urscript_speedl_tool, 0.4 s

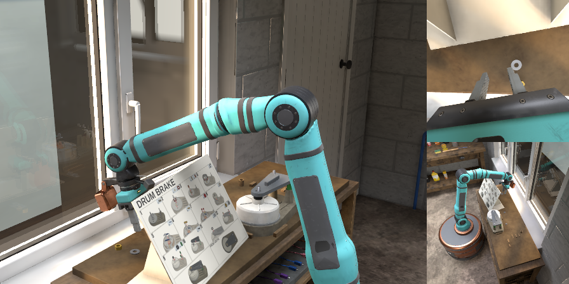R -217 763 1524, 24 97 -9, -38 1 -92, 42. Base. Camera 1564, 0 31 95, 100 -1 0

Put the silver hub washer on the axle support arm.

speedl(in_tool([0.000, 0.073, 0.045, -0.04, 0.02, 0.14]), a=5)
rq_move(158)
set_base([0.000, 0.000, 0.000])
